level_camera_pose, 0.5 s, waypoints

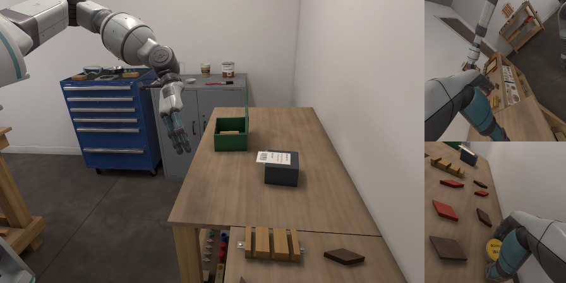R 278 538 71, 0 100 0, 56 -1 83, 74, tips 21 11 153, 30 105 155, 6 105 155. L -107 346 704, 29 95 -13, -7 16 98, 119, tips 21 14 152, 30 -130 153, 6 -130 154. Base. Camera 559, -3 45 89, 100 6 0
R569634268500600500556499583074t500500500i500500500m500500500 L473586426529595487493516598119t500500500i500500500m500500500 B500500500

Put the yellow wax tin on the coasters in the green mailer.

R569634268500600500556499583044t500516500i500486500m500486500
